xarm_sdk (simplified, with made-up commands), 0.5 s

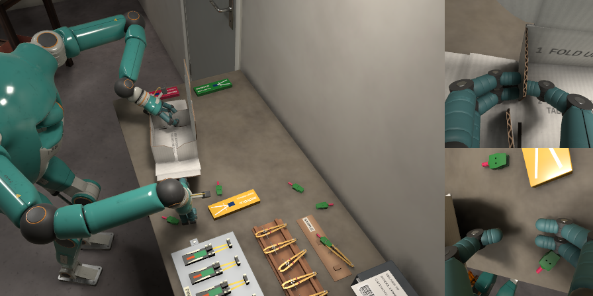R 632 -200 36, 6 51 -86, 25 -84 -48, 40, tips 0 -29 130, 12 28 131, -12 28 130. L 531 179 22, 75 5 -65, 26 -94 23, 0, tips 0 10 129, 12 -5 129, -12 -5 131. Base. Camera 805 -866 986, -7 69 -72, 100 9 -1
right.set_servo_cartesian([631.6, -200.2, 36.2, -151.0, -10.2, 10.7])
right.set_gripper_position(267)
right.move_thumb(0.0, -28.8, 130.1)
right.move_index(11.5, 28.0, 130.8)
right.move_middle(-11.5, 27.7, 130.2)
left.set_servo_cartesian([530.6, 179.1, 22.0, 161.0, -46.2, 29.3])
left.set_gripper_position(0)
left.move_thumb(0.0, 10.1, 129.0)
left.move_index(11.5, -4.6, 129.1)
left.move_middle(-11.5, -4.9, 131.4)
base.move(0.0, 0.0, 0.0)

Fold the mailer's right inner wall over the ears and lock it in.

right.set_servo_cartesian([611.2, -170.1, 47.0, -142.4, -14.2, 6.2])
right.set_gripper_position(269)
right.move_thumb(0.0, -28.8, 129.1)
right.move_index(11.5, 28.0, 131.2)
right.move_middle(-11.5, 27.7, 130.0)
left.set_servo_cartesian([532.2, 176.0, 13.1, 177.9, -47.6, 17.1])
left.set_gripper_position(4)
left.move_thumb(0.0, -7.1, 116.8)
left.move_index(11.5, 9.9, 121.2)
left.move_middle(-11.5, 10.4, 119.9)
